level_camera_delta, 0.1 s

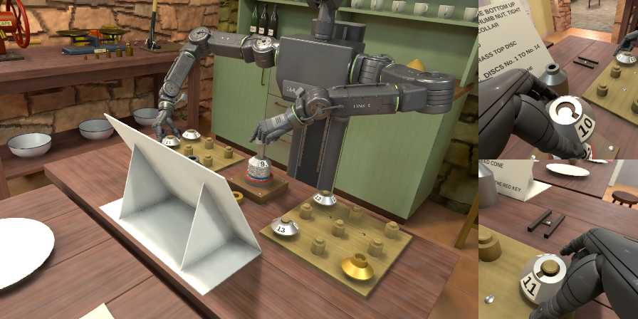R -221 552 1229, 42 85 -32, -61 0 -79, 57, tips 13 -9 104, 12 86 105, 6 36 62, -9 34 55, -18 33 49. L 103 411 971, -17 85 50, 95 0 31, 45, tips 12 0 105, 12 -78 107, 5 -37 53, -8 -35 47, -19 -35 42. Base. Camera 1346, 3 45 89, 100 -8 0

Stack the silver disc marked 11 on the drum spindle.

R500500500500500500501t500500500i500501500m500500499r500500499l500500500 L500511499500499500485t500486501i500506500m500500500r500500500l500500500 B500500500
